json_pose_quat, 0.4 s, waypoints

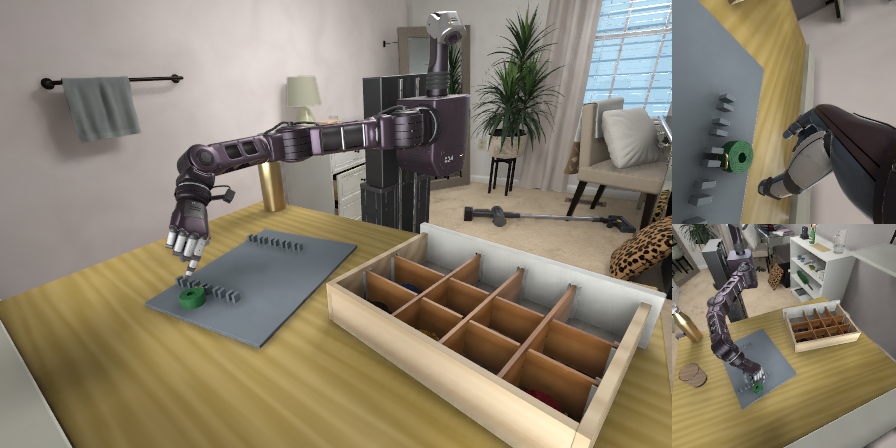R 90 -791 95, -6 -46 -89, 99 -15 1, 39, tips 12 4 105, 12 75 105, 5 36 62, -8 34 55, -17 33 50. Base. Camera 711 -894 391, -74 55 -39, 61 79 -7
{"arm": {"position": [0.090, -0.791, 0.095], "rotation": [0.158, 0.737, 0.633, -0.176], "gripper": 0.039, "thumb": [0.012, 0.004, 0.105], "index": [0.012, 0.075, 0.105], "middle": [0.005, 0.036, 0.062], "ring": [-0.008, 0.034, 0.055], "little": [-0.017, 0.033, 0.050]}, "base": [0.000, 0.000, 0.000]}

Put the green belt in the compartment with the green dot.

{"arm": {"position": [0.089, -0.794, 0.059], "rotation": [0.159, 0.729, 0.641, -0.182]}}
